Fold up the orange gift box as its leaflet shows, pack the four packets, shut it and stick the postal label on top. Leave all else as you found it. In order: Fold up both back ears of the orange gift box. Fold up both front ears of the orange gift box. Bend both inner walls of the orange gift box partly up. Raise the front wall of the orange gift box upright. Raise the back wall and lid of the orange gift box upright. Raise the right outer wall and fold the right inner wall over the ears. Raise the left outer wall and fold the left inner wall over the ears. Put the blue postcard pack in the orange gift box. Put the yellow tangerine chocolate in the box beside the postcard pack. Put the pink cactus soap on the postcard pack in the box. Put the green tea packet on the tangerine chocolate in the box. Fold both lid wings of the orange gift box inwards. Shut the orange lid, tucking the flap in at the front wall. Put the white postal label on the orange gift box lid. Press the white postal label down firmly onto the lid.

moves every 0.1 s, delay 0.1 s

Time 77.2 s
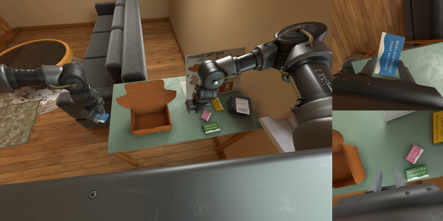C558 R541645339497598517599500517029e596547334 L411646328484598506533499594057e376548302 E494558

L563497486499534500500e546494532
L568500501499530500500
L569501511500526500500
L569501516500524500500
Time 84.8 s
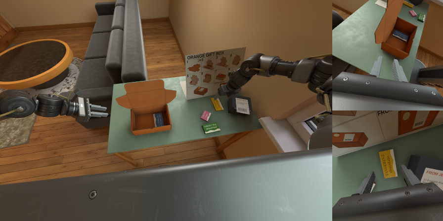C558 R593655371497598517599500516073e627557316 L424633330564571529542499409030e349553263 E494558

R500500500500501500500
R500500500
hold
hold
hold
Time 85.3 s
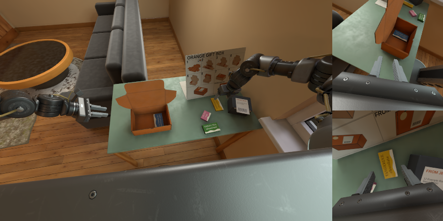C558 R594656372497598518599500514073e627557316 L424633330564571529542499409030e349553263 E494558

hold
L500499500
hold
hold
L500500500
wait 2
R500514496500499500497
R500528493500499500496
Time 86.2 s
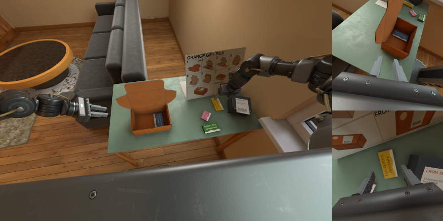C558 R594656372497598518599500514073e627557316 L424633330564571529542499409030e349553263 E494558

R501538492
R501536496500500500500
R500531498
R500522500
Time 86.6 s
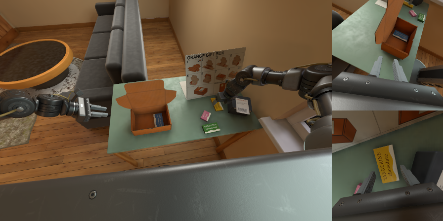C558 R594670369497599517599500515069e625564316 L424632330564571529542499409030e349553263 E494558

R500511500
hold
hold
R500499500500500500497
R500500500500500500496
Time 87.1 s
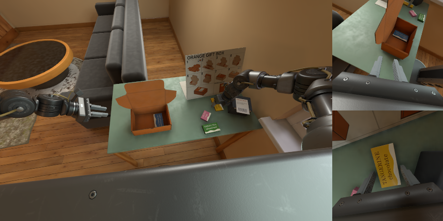C558 R594674369497598517599500515069e624568317 L424633330564571529542499409030e349553263 E494558

R500500500
R500500500500500500497
hold
R500500500500500500497
